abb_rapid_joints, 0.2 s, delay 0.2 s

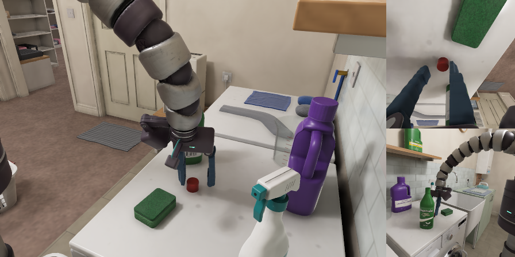R joints -6 27 24 13 8 17 -111, 605 -183 31, 11 23 -97, -89 45 0, 62. Torso joints 385. Camera 399 -722 500, 34 81 -47, 93 -37 3
MoveAbsJ [-5.6,26.6,24.1,12.6,8.4,16.9,-110.6], vmax, fine, tool0;
g_MoveTo 62.3;
Set_torso [384.7];

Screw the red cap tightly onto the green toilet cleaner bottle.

MoveAbsJ [-5.4,27.1,23.8,12.4,10.2,16.7,-111.4], vmax, fine, tool0;
